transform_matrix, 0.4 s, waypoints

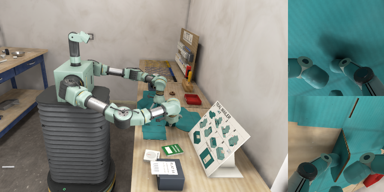R 655 -160 52, 12 58 -81, 16 79 59, 11, tips 0 -2 148, 17 10 109, -17 9 109. L 593 24 15, 1 -8 -100, 1 100 -8, 10, tips 0 -1 145, 17 -9 108, -16 -9 108. Base. Camera 422 -1215 721, 4 91 -42, 100 -2 6
right matrix: -0.979 0.164 0.122 0.655 0.204 0.791 0.576 -0.160 -0.002 0.589 -0.808 0.052; gripper: 0.011; thumb: 0.000 -0.002 0.148; index: 0.017 0.010 0.109; middle: -0.017 0.009 0.109
left matrix: -1.000 0.013 0.010 0.593 0.012 0.997 -0.080 0.024 -0.011 -0.079 -0.997 0.015; gripper: 0.010; thumb: 0.000 -0.001 0.145; index: 0.017 -0.009 0.108; middle: -0.016 -0.009 0.108
base: 0.000 0.000 0.000

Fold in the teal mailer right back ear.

right matrix: -0.976 0.174 0.128 0.656 0.216 0.790 0.574 -0.096 -0.001 0.589 -0.808 0.053; gripper: 0.010; thumb: 0.000 0.001 0.146; middle: -0.016 0.009 0.109
left matrix: -1.000 0.008 0.001 0.592 0.008 0.998 -0.070 0.027 -0.001 -0.070 -0.998 -0.003; gripper: 0.029; thumb: 0.000 0.028 0.156; index: 0.016 -0.009 0.108; middle: -0.016 -0.010 0.108
base: 0.000 0.000 0.001
